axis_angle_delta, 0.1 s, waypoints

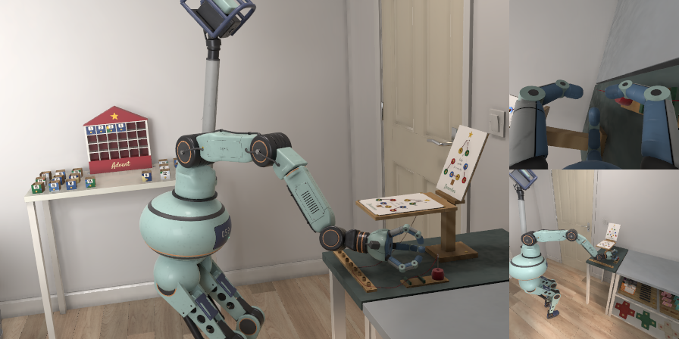R 775 -318 887, 100 -9 -4, -2 17 -98, 36, tips 0 -26 133, 22 13 133, -22 13 133. Base. Camera 901 -1901 1517, -34 91 -24, 94 34 -7

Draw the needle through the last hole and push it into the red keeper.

position: -3.7 -2.4 1.6; rotation: 0.95 -0.23 0.23 0.4; gripper: 3.6; thumb: 0.0 0.1 0.0; index: 0.0 0.0 0.0; middle: 0.0 0.0 0.0
base: 0.0 0.0 0.0
